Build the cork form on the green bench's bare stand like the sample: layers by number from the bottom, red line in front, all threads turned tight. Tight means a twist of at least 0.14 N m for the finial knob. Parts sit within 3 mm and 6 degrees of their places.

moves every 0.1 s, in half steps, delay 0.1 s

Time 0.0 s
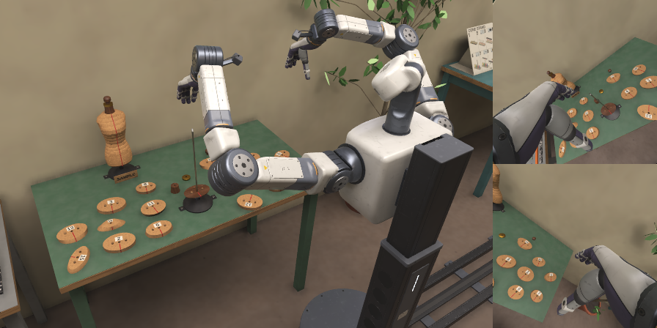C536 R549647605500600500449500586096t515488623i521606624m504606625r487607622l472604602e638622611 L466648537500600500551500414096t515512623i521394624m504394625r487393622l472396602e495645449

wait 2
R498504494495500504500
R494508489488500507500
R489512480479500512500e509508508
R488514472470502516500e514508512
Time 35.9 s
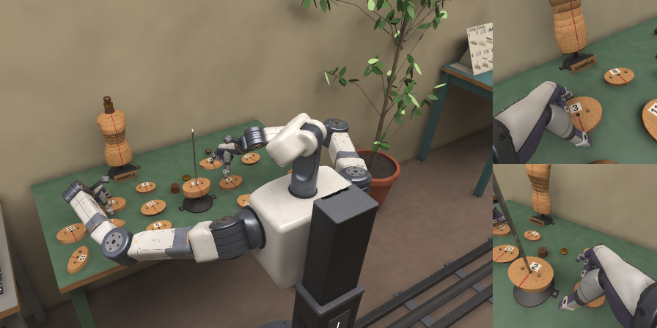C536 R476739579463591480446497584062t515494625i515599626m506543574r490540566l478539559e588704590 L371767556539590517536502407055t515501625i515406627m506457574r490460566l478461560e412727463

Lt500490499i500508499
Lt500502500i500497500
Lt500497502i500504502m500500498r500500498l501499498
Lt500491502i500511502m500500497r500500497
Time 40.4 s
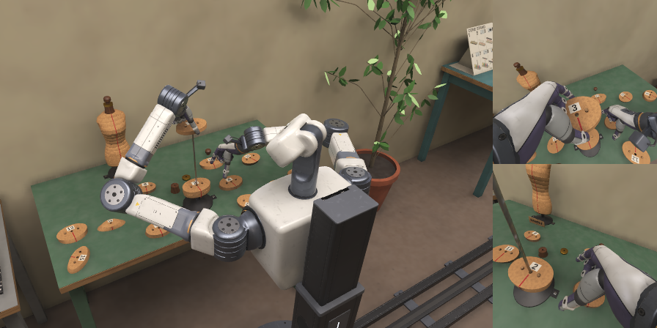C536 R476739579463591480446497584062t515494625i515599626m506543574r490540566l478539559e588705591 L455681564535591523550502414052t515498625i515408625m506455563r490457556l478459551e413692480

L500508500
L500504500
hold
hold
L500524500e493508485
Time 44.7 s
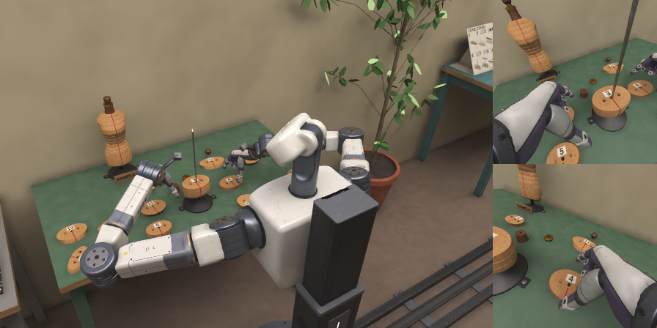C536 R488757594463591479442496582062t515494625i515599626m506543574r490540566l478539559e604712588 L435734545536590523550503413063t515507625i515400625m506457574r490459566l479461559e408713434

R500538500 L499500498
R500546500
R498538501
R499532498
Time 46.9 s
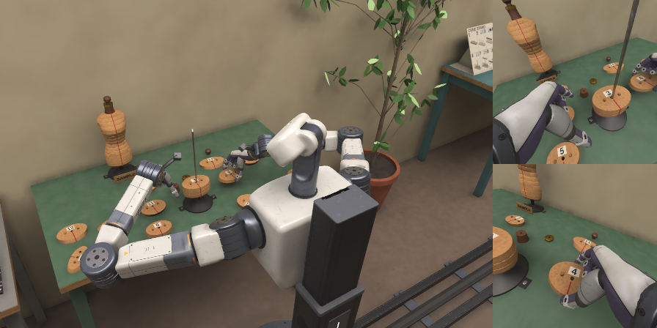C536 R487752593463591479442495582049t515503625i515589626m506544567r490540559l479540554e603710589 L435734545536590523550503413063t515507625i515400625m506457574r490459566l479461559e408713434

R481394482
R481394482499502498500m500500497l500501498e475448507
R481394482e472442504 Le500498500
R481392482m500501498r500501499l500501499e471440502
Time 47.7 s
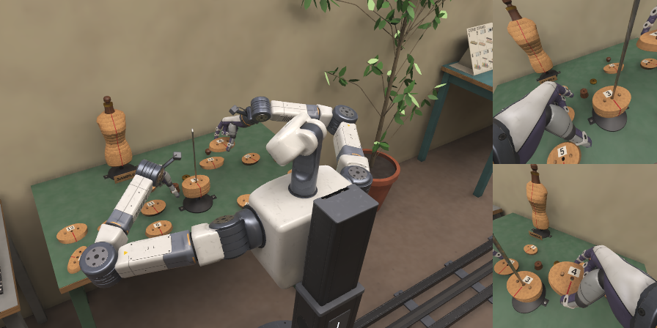C536 R479708586463591479444496583049t515503625i515589626m506545562r490542556l478542551e591688590 L435734545536591523550502413063t515507625i515400625m506457574r490459566l479461559e408712434

R481392482
R481394482
R481394482500502500500
R476398476
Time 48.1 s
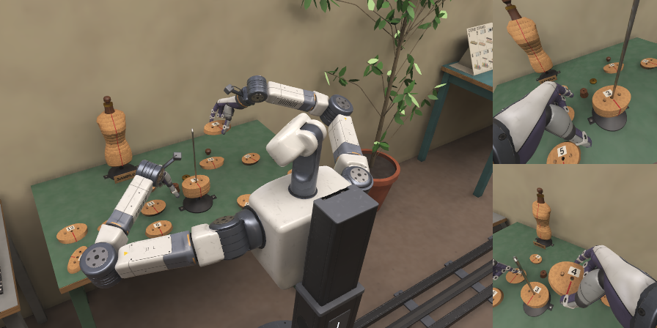C536 R475687583463591479444496583049t515503625i515589626m506545562r490543556l478542551e583676587 L435734545536590523550503413063t515507625i515400625m506457574r490459566l479461559e408712434

R468406469501502502500
R451434454501504502500e442446472
R438466442e435454470
R435502437500504500500
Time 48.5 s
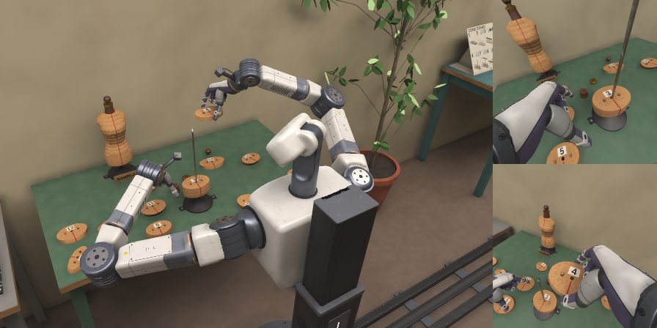C536 R465673572462591481446496584049t515503625i515589626m506545562r490543556l478542551e572666582 L435734545536591523550503413063t515507625i515400625m506457574r490459566l479461559e408712434

R440522443500504500500
R454530458500504500500
R468524469500504500500
R485514484
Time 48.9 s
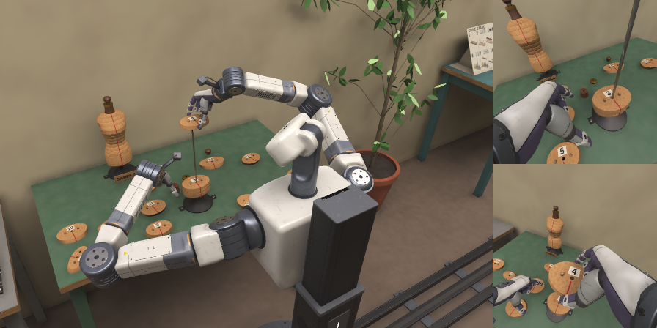C536 R456677565462591482448496586049t515503625i515589626m506545562r490543556l478542551e562665579 L435734545536590523550502413063t515507625i515400625m506457574r490459566l479461559e408712434

R495504494
hold
Rt502514501i500487500
hold
R499502498
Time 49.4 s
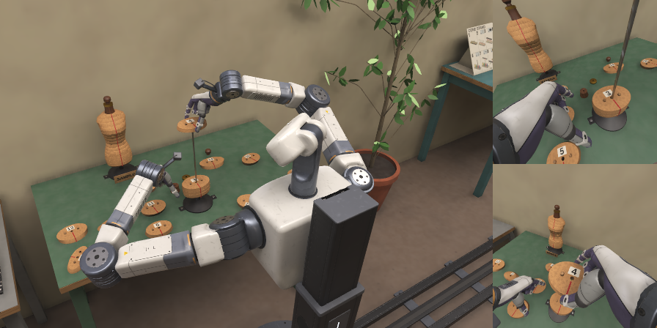C536 R456678564462591482449496586049t516503625i515589626m506545562r490543556l478542551e561665578 L435734545536590523550503413063t515507625i515400625m506457574r490459566l479461559e408712434

R499506498500502500500
R497508500
R498510501
R500510500
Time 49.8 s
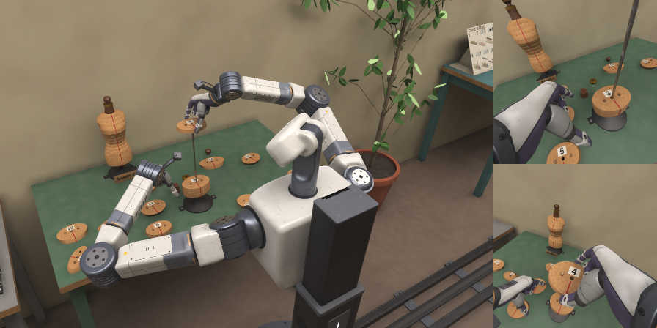C536 R455679564462591482450496586049t517503625i515589626m506545562r490543556l478542551e561665579 L435734545536590523550503413063t515507625i515400625m506457574r490459566l479461559e408712434

R500510500t500514500
R500508500
R500508500
R500508500
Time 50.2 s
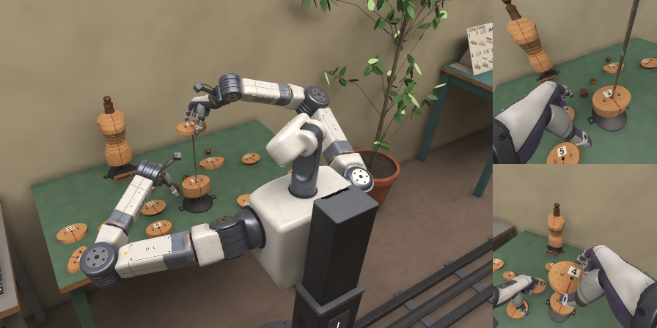C536 R455681564462591482450496586049t517503625i515590626m506545562r490543556l478542551e561666579 L435734545536590523550503413063t515507625i515400625m506457574r490459566l479461559e408712434

hold
Rt499514500i501486500
hold
hold
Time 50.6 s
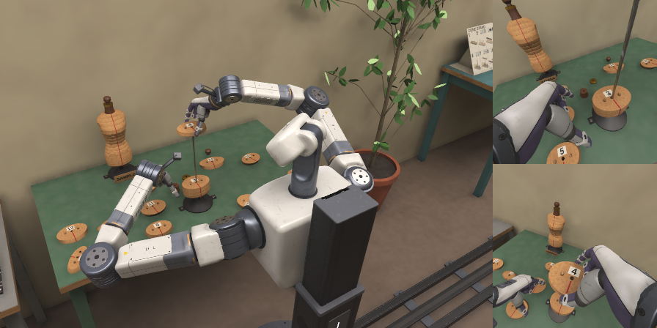C536 R455682564462591482450496586049t516503625i515589626m506545562r490543556l478542551e561667579 L435734545536590523550503413063t515507625i515400625m506457574r490459566l479461559e408712434

R501522502
R501548502
R500578500e508534517
R500594500e509540518
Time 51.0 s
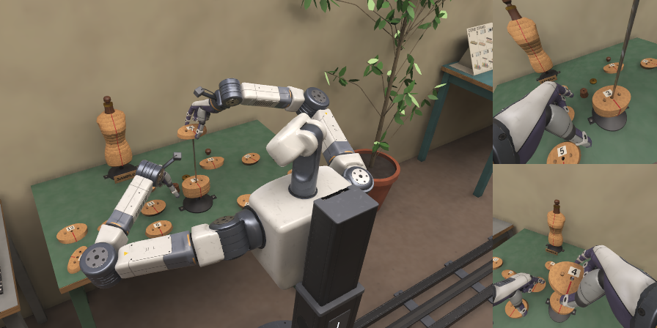C536 R456688564462591482450496586049t516503625i515589626m506545562r490543556l478542551e562671581 L435734545536590523550503413063t515507625i515400625m506457574r490459566l479461559e408712434

R500606500e506548518
R500608500e504554518
R500606500e501552514
R500608500e503552513
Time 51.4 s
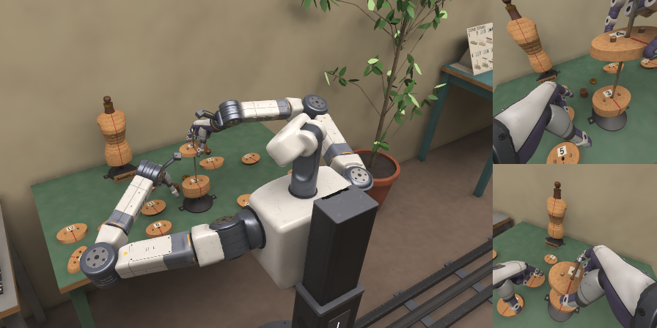C536 R455709564462591482450496586049t516503625i515589626m506545562r490543556l478542551e563681585 L435734545536590523550503413063t515507625i515400625m506457574r490459566l479461559e408712434

R500606500e500554510
R500600500e499556508
R500588500e501552507
R500570500e497538502
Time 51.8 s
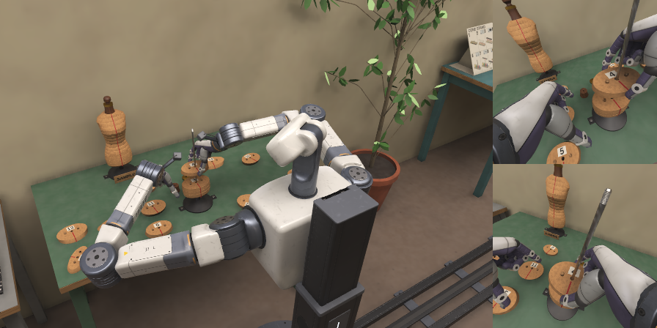C536 R455730564462591482450496586049t516503625i515589626m506545562r490543556l478542551e562692586 L435734545536590523550503413063t515507625i515400625m506457574r490459566l479461559e408712434

R500546500e498526501
R500528500e501516502
R500518500e500506500
R500516500e500504500
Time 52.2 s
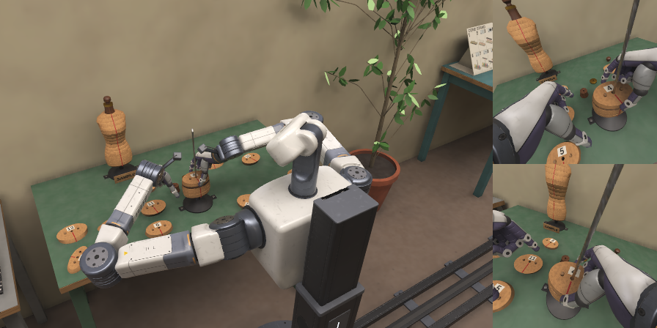C536 R455739564462591482450496586049t516503625i515589626m506545562r490543556l478542551e562695587 L435734545536590523550503413063t515507625i515400625m506457574r490459566l479461559e408712434

Re500504500
R500502500
hold
hold
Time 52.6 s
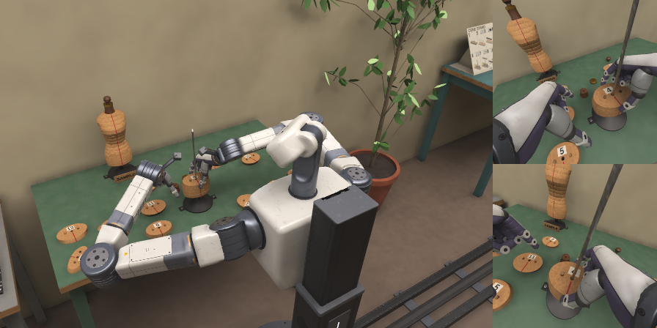C536 R455740564462591482450496586049t516503625i515589626m506545562r490543556l478542551e562696587 L435734545536590523550503413063t515507625i515400625m506457574r490459566l479461559e408713434

Rt500507500i500493500 L490516485t500499500i500502500
Rt500499500i500499500 L481536466501500502500t500494501i500507501m500500499r500500499l500500499e509482444
Rt500498500i500502500 L471558447t500499500i500501500m500499500r500501500l501500500
R500498500t500496500i500504500 L465568436501502502500t500494501i500506501m500500499r500500499l500500499
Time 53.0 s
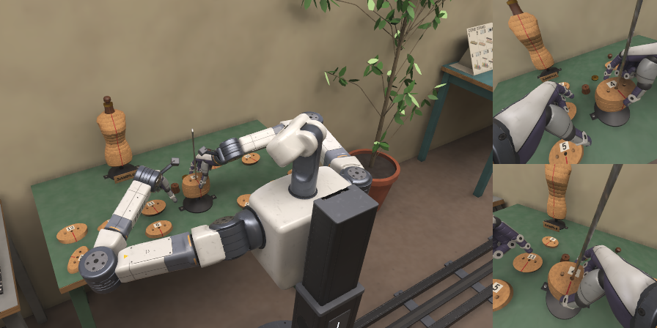C536 R455740564462591482450496586052t516501625i515591626m506545562r490543556l478542551e562696587 L432740539535591524550503413058t515503625i515404626m506457574r490460566l479461559e410710425

R503494500t500496500i500504500 L461576431t500500499i500499499m500500501r500500501l500500501
R505484503t500498500 L462570436t500497501i500504501m499500500r500500499l500499500
R515468509t500498500i500503500m500499505r500498504l501499504 L470554450502500499500t500492501i500508501m500500497r500500497l501499498
R529456518i500503500m500499506r500499504l500499503 L479538463t500501499i500498499m500500501r500500501l501500500
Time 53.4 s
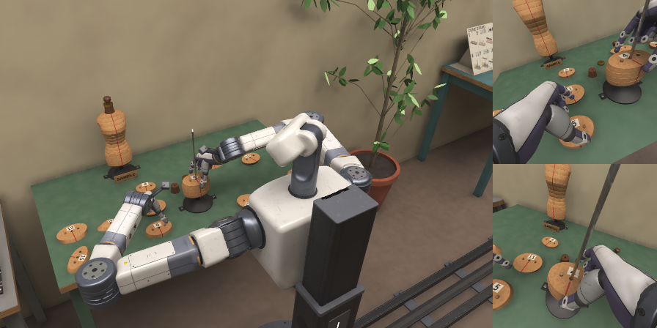C536 R457736565462591482450496586058t516497625i515596626m506544565r490542558l478541552e564694587 L424755526535590524549504413049t515498626i515410627m506456572r490460564l479460558e415703411

R549458530m500501507r500498507l501498506 L491520482501502502500m500500501r500500501
R566466542t499499500i500501500m500500506r500499504l500499503 L498508494i500493499r500500502
R576476554500496500500i500501500m500500505r500500504e592490514 L500500500500500500500l500500501
R578482563498492501500m500499504r500500502l500500502e601494509
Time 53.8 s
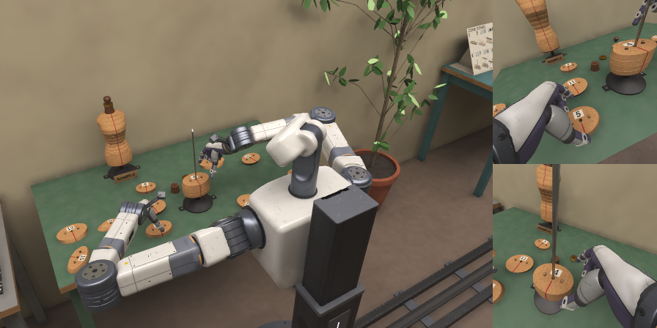C536 R469730573462591482449495586060t515495625i515598626m506544572r490541563l478540556e578691590 L423757524535590524548505413058t515503624i515403626m506457574r490460566l479461559e416701409

R574488564500490500500r500500502e601500505 L500500500
R566490560500488500500r500500502e588502499
R550492547500490500500r500500502l501500502
R534496534500494500500r500499501
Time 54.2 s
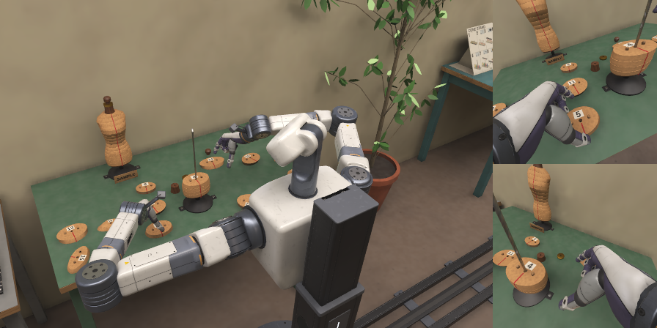C536 R483728585463590479442495582060t515495625i515598626m506543574r490541566l478539559e597691590 L423757524535590524549505413058t515503624i515403626m506457574r490460566l479461560e416701409

R516498518r500499501
hold
hold
L500518500
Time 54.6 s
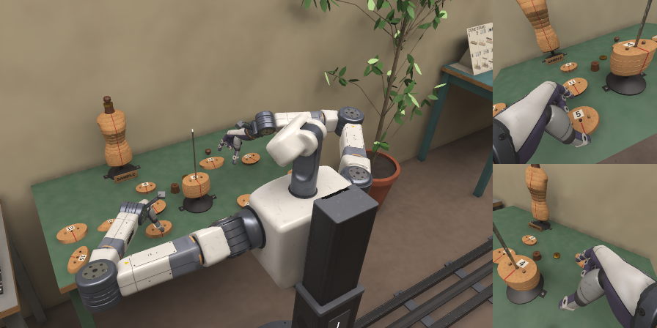C536 R484728587463591479442495581060t515495625i515598626m506543574r490540566l479539560e599692590 L423757524535590524549505413058t515503624i515403626m506457574r490460566l479461560e416701409

L500536500
L500544500
L500540500
L500530500
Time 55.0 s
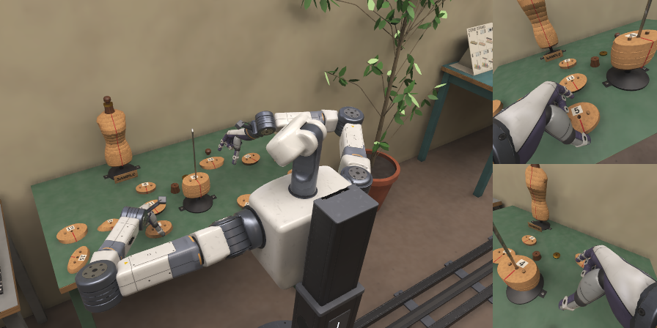C536 R484728587463591479442495581060t515495625i515598626m506543574r490540566l479539560e599692590 L423764524535590524549504413058t515503624i515403626m506457574r490460566l479461560e415703410

L500522500
hold
L500504500
hold
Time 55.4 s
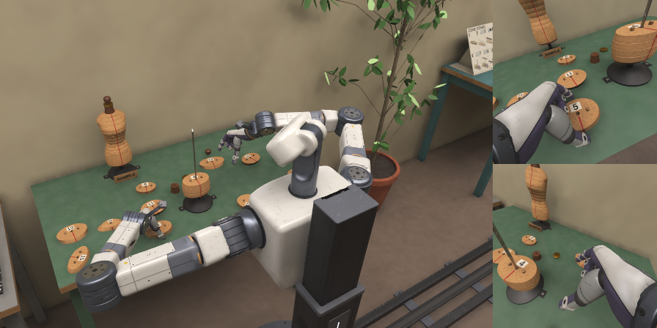C536 R484728587463591479442495581060t515495625i515598626m506543574r490540566l479539560e599692590 L423767524535590524549505413057t515503624i515404626m506457574r490460566l479461560e415704411

hold
Lt500487500i500510499
hold
Lt500489500i500510499
Lt500499500i500501500
Lt500495500i501507501m500500499r500500499l500500499
Lt500488500i501513501m500500497r500500497l500500497
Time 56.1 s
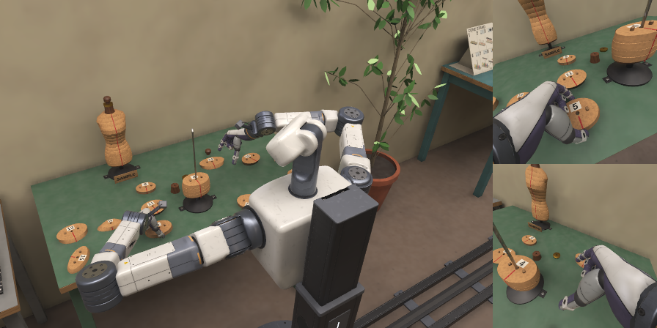C536 R484728587463591479442495581060t515495625i515598626m506543574r490540566l479539560e599692590 L423767524535590524549504413046t515495624i515410625m506457574r490460566l479461560e415704411

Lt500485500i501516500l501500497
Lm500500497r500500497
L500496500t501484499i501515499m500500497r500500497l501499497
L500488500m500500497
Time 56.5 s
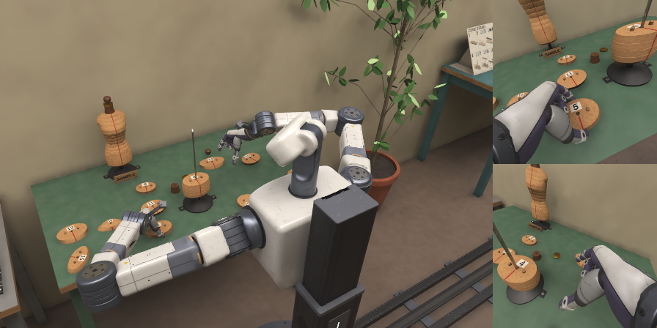C536 R484728587463591479442495581060t515495625i515598626m506543574r490540566l479539560e599692590 L423767524535590524549505413044t515494624i515413625m506456571r490460563l479461557e415704411

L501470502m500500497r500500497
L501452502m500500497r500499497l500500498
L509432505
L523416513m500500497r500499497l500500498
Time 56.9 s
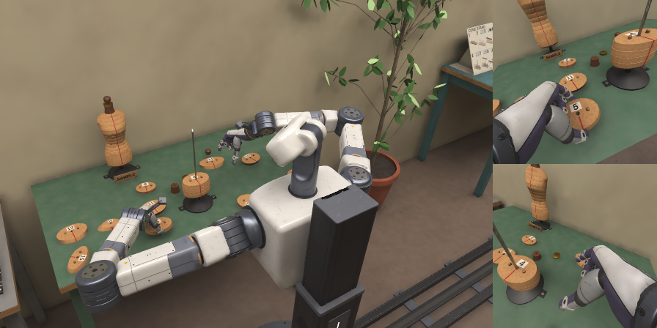C536 R484728587463591479442495581060t515495625i515598626m506543574r490540566l479539560e599692590 L423760524535590524549505413038t515490624i515417625m506456567r490460559l479460554e415702410

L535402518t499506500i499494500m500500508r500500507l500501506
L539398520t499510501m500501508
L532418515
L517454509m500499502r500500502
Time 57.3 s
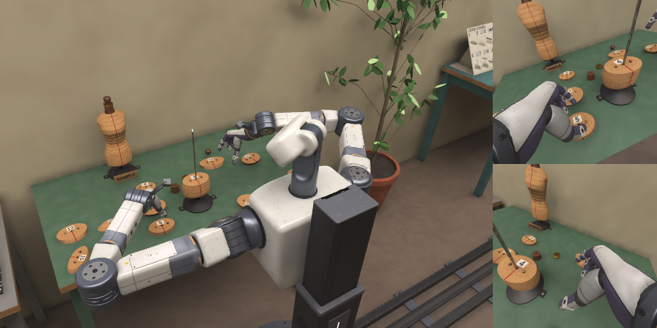C536 R484728587463591479442495581060t515495625i515598626m506543574r490540566l479539560e599692590 L430739528535591524549505413036t515489624i515418625m506457573r490459565l478461559e414702412

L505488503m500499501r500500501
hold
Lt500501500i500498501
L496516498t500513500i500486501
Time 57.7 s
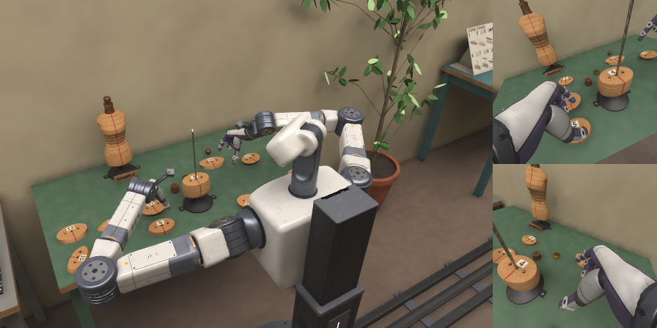C536 R484728587463591479442495581060t515495625i515598626m506543574r490540566l479539560e599692590 L431737529535590524549505413038t515490624i515417625m506456574r490460566l478461559e414703413

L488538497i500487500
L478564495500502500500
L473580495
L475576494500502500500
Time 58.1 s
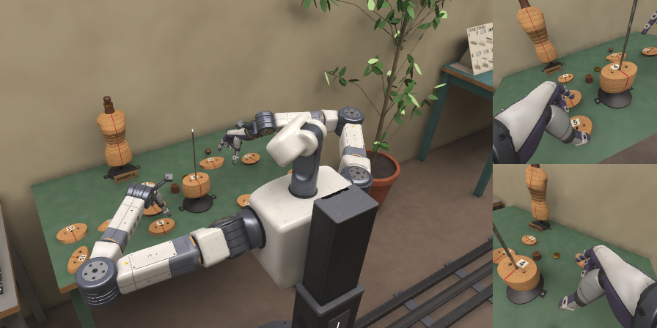C536 R484728587463591479442495581060t515495625i515598626m506543574r490540566l479539560e599692590 L427749528535590524548504412057t515502625i515404625m506456574r490459566l478461559e414703412

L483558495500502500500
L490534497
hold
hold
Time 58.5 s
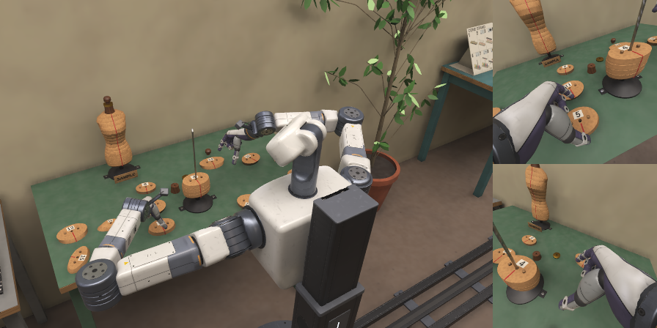C536 R484728587463591479442495581060t515495625i515598626m506543574r490540566l479539560e599692590 L425757527536590523547504412058t515503624i515404625m506456574r490460566l478461559e414704412

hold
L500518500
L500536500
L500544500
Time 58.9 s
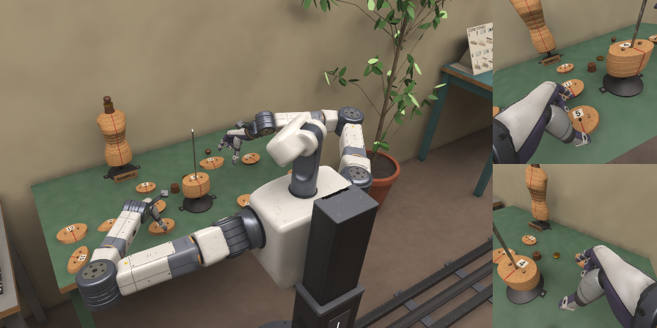C536 R484728587463591479442495581060t515495625i515598626m506543574r490540566l479539560e599692590 L425761527536590523547504412058t515503624i515404625m506456574r490459566l478461559e414705412

L500538500
L498528501
L500522500
hold
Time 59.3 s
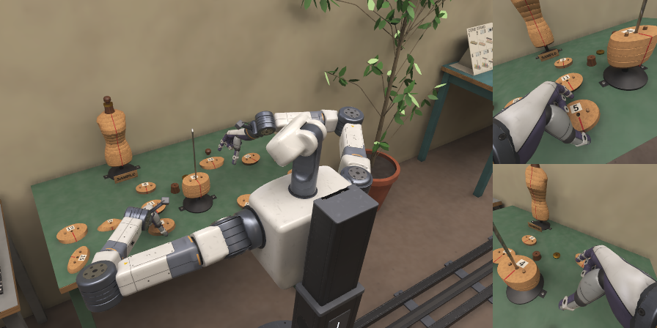C536 R484728587463591479442495581060t515495625i515598626m506543574r490540566l479539560e599692590 L425766527536590524547504412058t515503624i515404625m506456574r490459566l478461559e414707413

L500504500
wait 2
Lt500488500i500513500
hold
Lt500489500
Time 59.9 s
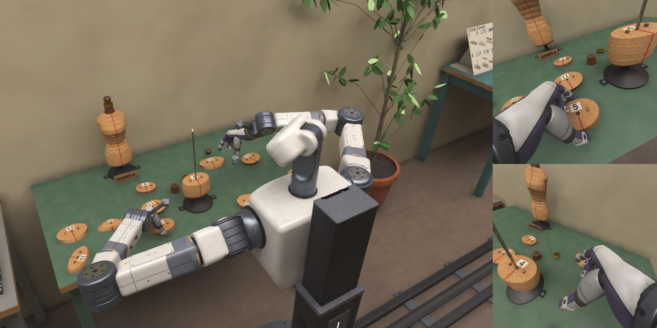C536 R484728587463591479442495581060t515495625i515598626m506543574r490540566l479539560e599692590 L425767527536590524547504412046t515496625i515412625m506456574r490460566l478461559e414707413

Lt500499500i501501500
Lt500494501i501507501m500500497r500500498l500500498
Lt500489500i501513500r500500497l501500497
L500496500t500487500m500500497
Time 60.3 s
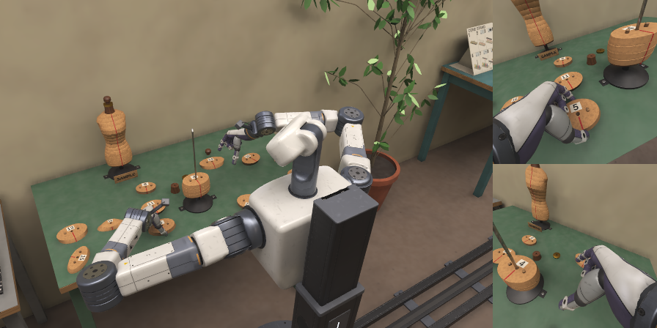C536 R484728587463591479442495581060t515495625i515598626m506543574r490540566l479539560e599692590 L425767527536590524547504412046t515495625i515413626m506456572r490460564l479461558e414707413

L500488500t501485499i501514499m500500497r500500497l501499497
L500470500i501514499m500500497r500500497
L501452502m500500497l500500498
L504432505t501485500m500500497r500500497l500500498
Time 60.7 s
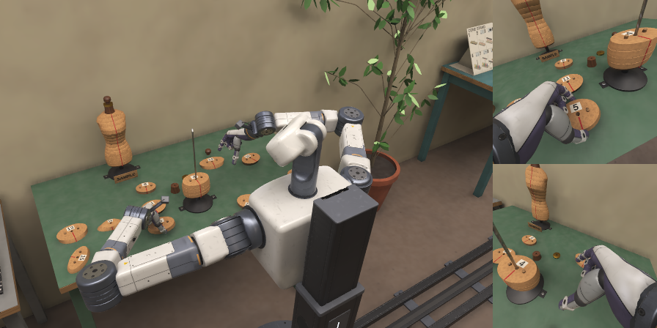C536 R484728587463591479442495581060t515495625i515598626m506543574r490540566l479539560e599692590 L425762527536590524547504412045t515495624i515414625m506456569r490460561l479460555e414706413

L509414511
L514402517m500500497r500499497l500499498
L519394521
L519394521m500500497r500499498l500499498
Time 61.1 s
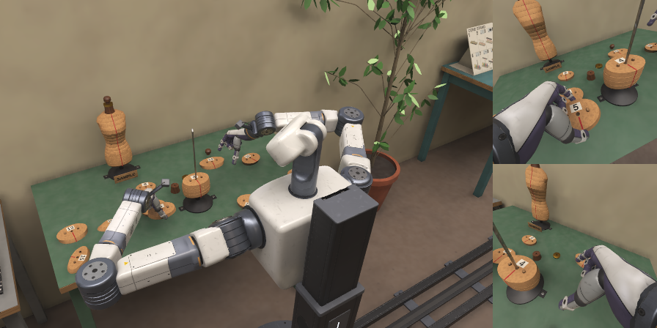C536 R484728587463591479442495581060t515495625i515598626m506543574r490540566l479539560e599692590 L427743530535590524547505412045t515495625i515414625m506456565r490459558l479459552e413705414

L517394522
L517394522500500500500
L517392522m500499499r499499499l500499499e480504559
L517392522
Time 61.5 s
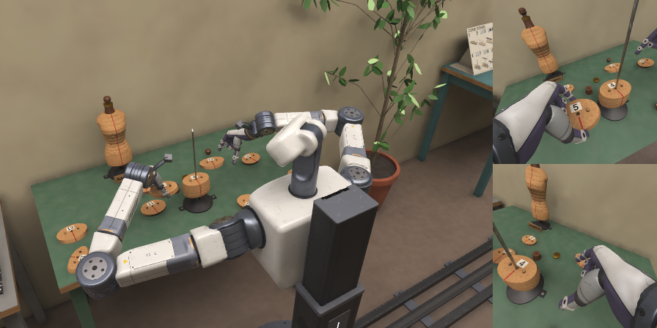C536 R484728587463591479442495581060t515495625i515598626m506543574r490540566l479539560e599692590 L431721534535590524547505412045t515495625i515414625m506456563r490458557l478459551e410707424

L517392522500498500500
L517394522
L517394522
L517392522
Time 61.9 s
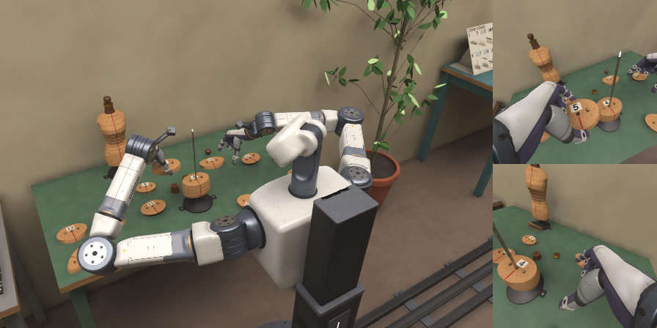C536 R484728587463591479442495581060t515495625i515598626m506543574r490540566l479539560e599692590 L434699539535590524548505412045t515495625i515414625m506455563r490458556l478458551e407705440

L519392524
L521396527
L528402532498498501500
L539424546e515440583
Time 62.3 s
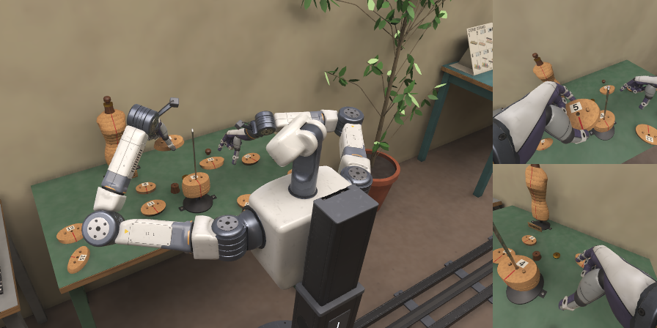C536 R484728587463591479442495581060t515495625i515598626m506543574r490540566l479539560e599692590 L439678544535591524548504413045t515495625i515414625m506455563r490458556l478458551e407695459

L552454563500498500500e519454582
L559490571500496500500
L557518569
L546530558t502485500i500514500r500499500
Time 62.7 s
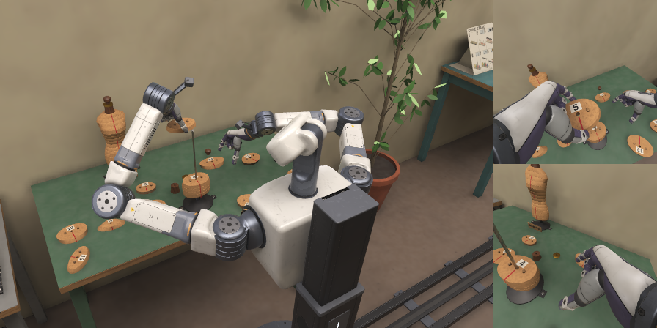C536 R484728587463591479442495581060t515495625i515598626m506543574r490540566l479539560e599692590 L450674557534591524550504414045t515495625i515414625m506455563r490458556l478458551e411689474

L533528542503498500500
L523518525
hold
hold
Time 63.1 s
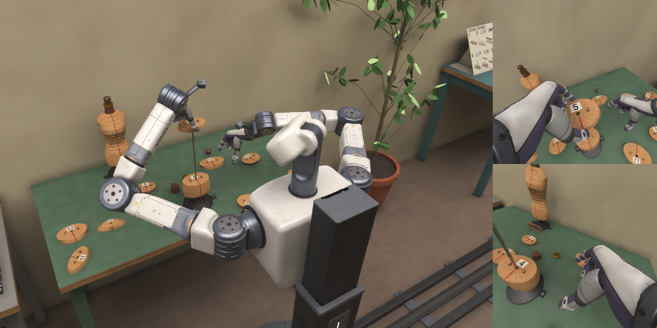C536 R484728587463591479442495581060t515495625i515598626m506543574r490540566l479539560e599692590 L455678563534591525551505414045t516494625i514413626m506455563r490457556l478458551e413690479

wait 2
L498502501
L496506501
L496508501t499486499
L497510500
